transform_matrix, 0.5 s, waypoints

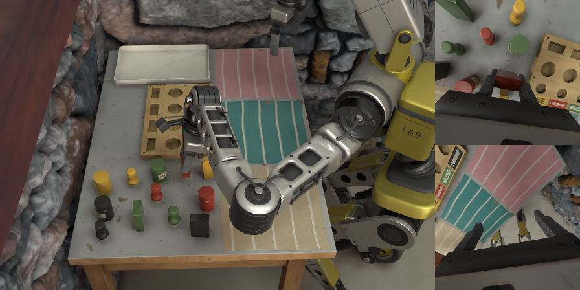R 345 -60 197, 0 0 -100, 0 -100 0, 110. L 386 370 76, 21 16 -97, 60 -80 0, 43. Base. Camera -120 994 1004, 37 -57 -74, -84 -54 0
right matrix: 1.000 -0.002 0.000 0.345 -0.002 -1.000 0.001 -0.060 0.000 -0.001 -1.000 0.197; gripper: 0.110
left matrix: 0.770 0.603 0.208 0.386 0.582 -0.798 0.158 0.370 0.261 0.000 -0.965 0.076; gripper: 0.043
base: 0.000 0.000 0.000

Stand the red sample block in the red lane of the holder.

right matrix: 1.000 -0.002 0.000 0.345 -0.002 -1.000 0.002 -0.061 0.000 -0.002 -1.000 0.197
left matrix: 0.794 0.569 0.214 0.545 0.550 -0.822 0.144 0.290 0.257 0.003 -0.966 0.092; gripper: 0.030
